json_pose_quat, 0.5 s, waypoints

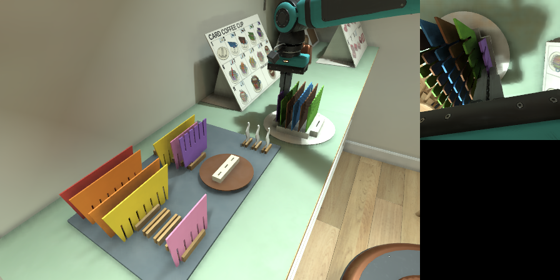R 550 -366 111, 0 1 -100, 98 -22 0, 2. Camera 502 420 462, 31 -76 -57, -94 -34 -5
{"arm": {"position": [0.550, -0.366, 0.111], "rotation": [0.003, -0.782, -0.624, -0.002], "gripper": 0.002}}

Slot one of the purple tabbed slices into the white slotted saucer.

{"arm": {"position": [0.550, -0.366, 0.109], "rotation": [0.001, -0.782, -0.624, 0.002], "gripper": 0.017}}
